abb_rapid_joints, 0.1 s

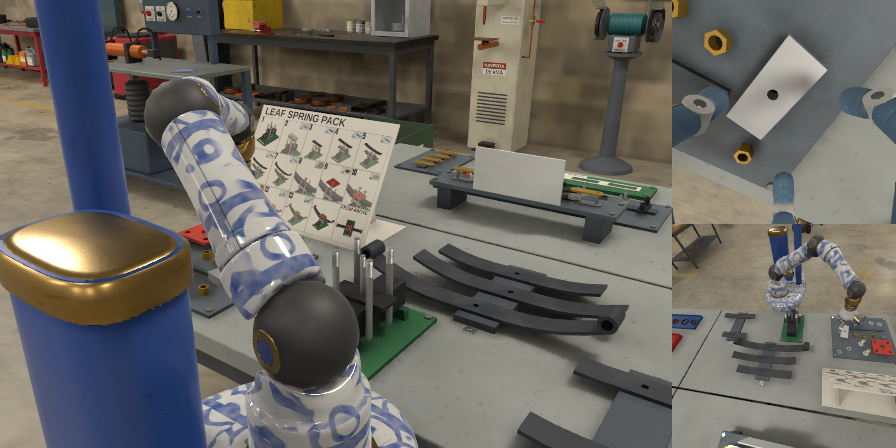R joints -78 52 -47 72 41 68 120, 403 473 945, 1 8 -100, -1 -100 -8, 86, tips 0 -51 146, 44 26 147, -44 25 147. Torso joints 528. Base. Camera -364 -373 1441, 73 57 -38, 61 -79 -2
MoveAbsJ [-78.3,52.5,-46.6,71.8,41.3,68.2,120.4], vmax, fine, tool0;
g_MoveTo 85.8;
Set_thumb [0.0,-51.2,146.2];
Set_index [43.9,25.5,146.5];
Set_middle [-44.2,25.0,146.7];
Set_torso [528.3];
Set_base [0.0,0.0,0.0];

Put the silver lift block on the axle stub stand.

MoveAbsJ [-79.3,52.9,-48.0,72.6,42.3,67.6,127.3], vmax, fine, tool0;
Set_thumb [0.0,-50.8,145.9];
Set_index [44.7,25.3,146.9];
Set_middle [-44.7,25.2,146.9];
Set_base [0.1,0.1,0.0];
